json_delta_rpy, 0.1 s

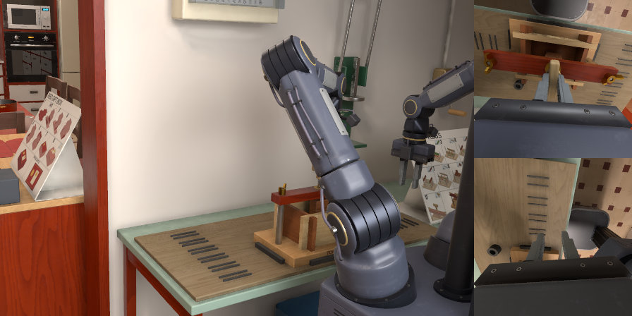R 354 -294 971, 0 0 -100, -98 -18 0, 31. L 412 -6 1033, 0 0 -100, -5 100 0, 15. Base. Camera -591 919 1402, 81 -53 -25, -53 -84 5

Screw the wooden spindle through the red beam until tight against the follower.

{"left": {"position": {"x": 0.0, "y": -0.3, "z": 0.5}, "rotation": {"roll": 0.1, "pitch": 0.0, "yaw": -1.3}, "grip": 0.00}}
